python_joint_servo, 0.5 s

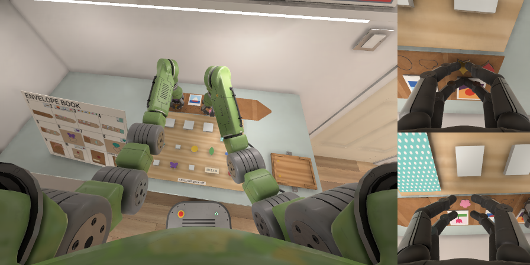R joints -16 7 47 63 126 134 63, 582 -72 67, 21 -2 -98, 14 99 1, 26, tips 18 -21 146, 18 21 146, -18 21 147, -18 -21 147. L joints -7 30 31 40 141 115 53, 662 125 20, 12 0 -99, 10 100 1, 6, tips 18 9 147, 18 -13 146, -18 -6 146, -18 7 146. Torso joints 678. Base. Head 0 60. Camera 98 0 688, 50 0 -87, 0 -100 0
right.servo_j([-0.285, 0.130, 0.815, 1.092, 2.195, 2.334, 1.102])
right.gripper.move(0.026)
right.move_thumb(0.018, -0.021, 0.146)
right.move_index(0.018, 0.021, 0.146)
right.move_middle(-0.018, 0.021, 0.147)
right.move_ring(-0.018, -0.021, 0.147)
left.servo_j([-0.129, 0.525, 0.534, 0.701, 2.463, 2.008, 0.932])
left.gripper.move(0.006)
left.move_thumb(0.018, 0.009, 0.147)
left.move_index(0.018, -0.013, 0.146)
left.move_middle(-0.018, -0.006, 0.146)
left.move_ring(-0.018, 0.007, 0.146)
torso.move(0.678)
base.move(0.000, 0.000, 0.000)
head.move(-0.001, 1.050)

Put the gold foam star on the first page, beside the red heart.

right.servo_j([-0.399, -0.358, 1.063, 1.423, 2.007, 2.554, 1.034])
right.move_index(0.018, 0.022, 0.146)
right.move_middle(-0.018, 0.021, 0.146)
right.move_ring(-0.018, -0.020, 0.146)
left.servo_j([-0.128, 0.530, 0.518, 0.695, 2.473, 1.990, 0.941])
left.gripper.move(0.000)
left.move_thumb(0.018, 0.003, 0.144)
left.move_index(0.018, -0.004, 0.143)
left.move_middle(-0.018, 0.002, 0.142)
left.move_ring(-0.018, -0.001, 0.143)
head.move(-0.001, 1.048)
